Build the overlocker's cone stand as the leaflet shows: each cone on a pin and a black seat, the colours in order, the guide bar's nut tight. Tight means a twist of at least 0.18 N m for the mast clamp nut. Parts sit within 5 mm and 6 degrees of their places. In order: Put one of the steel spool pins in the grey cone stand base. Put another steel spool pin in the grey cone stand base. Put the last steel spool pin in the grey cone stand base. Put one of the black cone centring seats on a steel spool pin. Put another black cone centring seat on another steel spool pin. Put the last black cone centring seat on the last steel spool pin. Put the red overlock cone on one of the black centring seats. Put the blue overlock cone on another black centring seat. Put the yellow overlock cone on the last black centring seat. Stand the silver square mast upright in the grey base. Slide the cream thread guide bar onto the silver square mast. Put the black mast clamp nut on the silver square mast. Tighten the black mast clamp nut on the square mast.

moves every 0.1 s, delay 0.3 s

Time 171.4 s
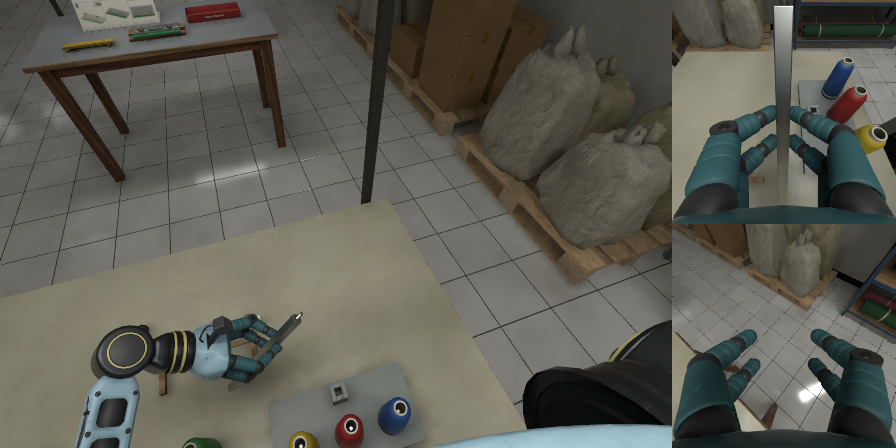C551 R630597314540566564585500447055t519464631i519536631m481536631r481464631e577610230 L470645299582552525529499404007t519511630i519488631m481488631r481511630e433619209

L541468485508501474500e534497485
L545467485508500475500
L544470485507500476500
L535485488506500481500
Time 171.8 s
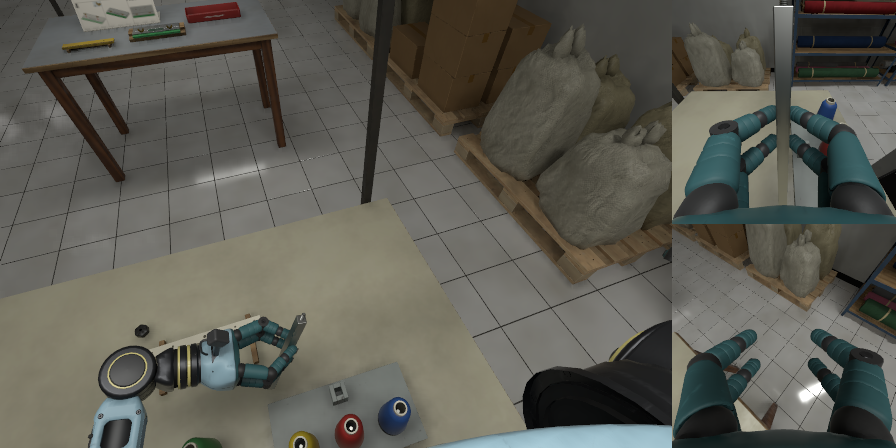C551 R630597314540566564585500447055t519464631i519536631m481536631r481464631e576610230 L481636295593525527529500404007t519511630i519488631m481488631r481511630e441619204

L524501492504500487500
L512509496
hold
hold
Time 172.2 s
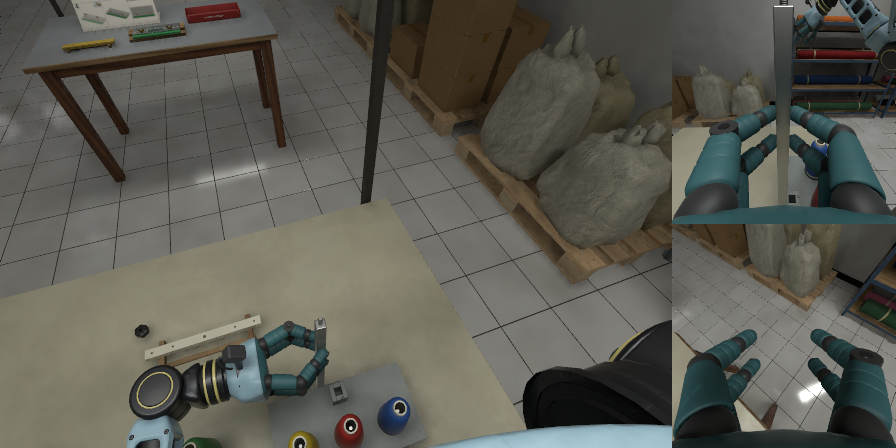C551 R630597314540566564585500447055t519464631i519536631m481536631r481464631e576610230 L493629292596503529529500404007t519511630i519488631m481488631r481511630e450618201

hold
hold
hold
L502500496
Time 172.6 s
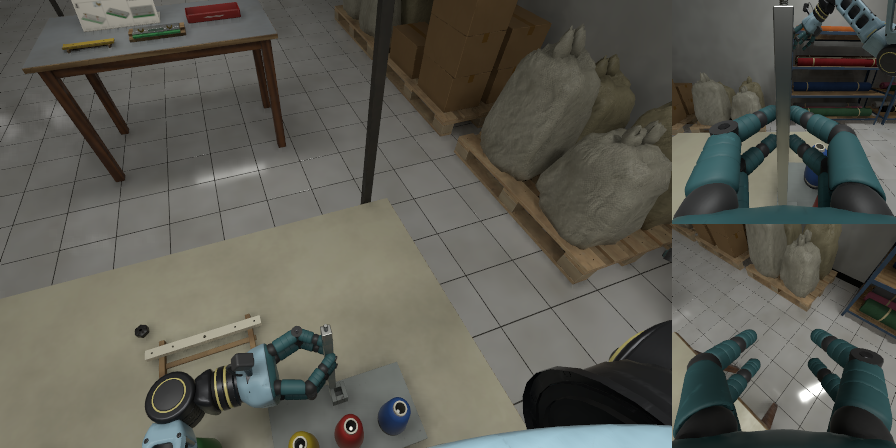C551 R630597314540566564585500447055t519464631i519536631m481536631r481464631e576610230 L494631291596500529529500404007t519511630i519488631m481488631r481511630e451617201

L506500493
L509501491
L509502491501500500500
L506505493
L503508496
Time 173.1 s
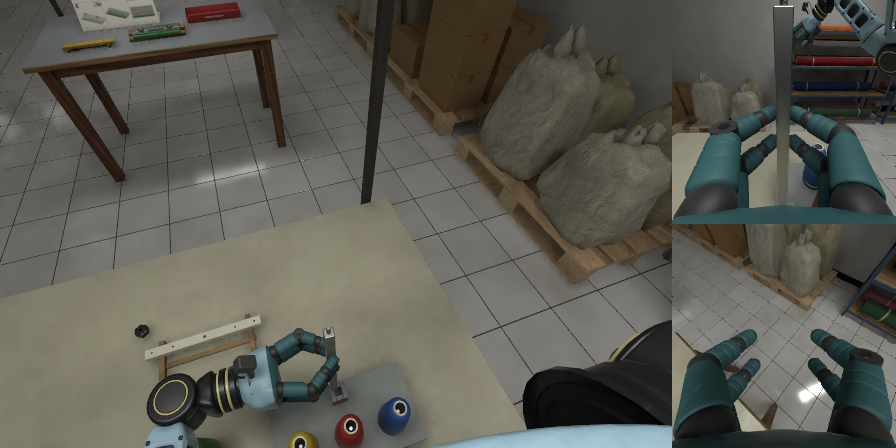C551 R630597314540566564585500447055t519464631i519536631m481536631r481464631e576610230 L496631290596500529529500404007t519511630i519488631m481488631r481511630e452617199

L500507498
L499505499
hold
hold
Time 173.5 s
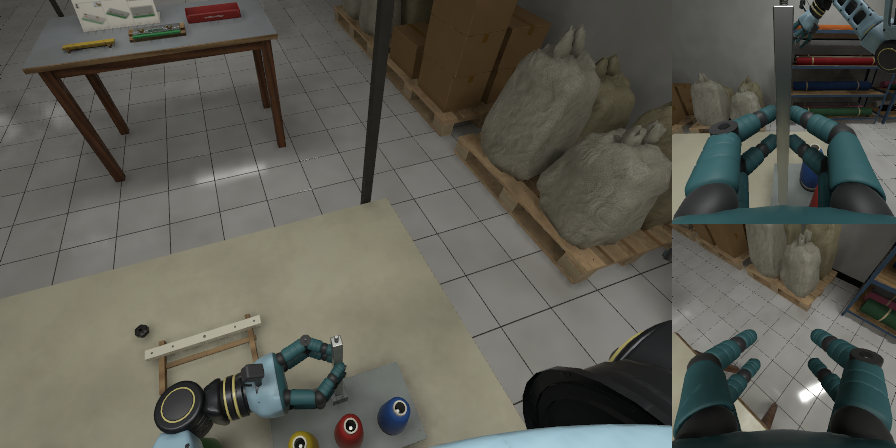C551 R630597314540566564585500447055t519464631i519536631m481536631r481464631e576610230 L498633288596500529529501404007t519511630i519488631m481488631r481511630e452617198

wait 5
L498500500
Lt500475486i500541467m500541467r500461471
hold
hold
L499505499
L499511499
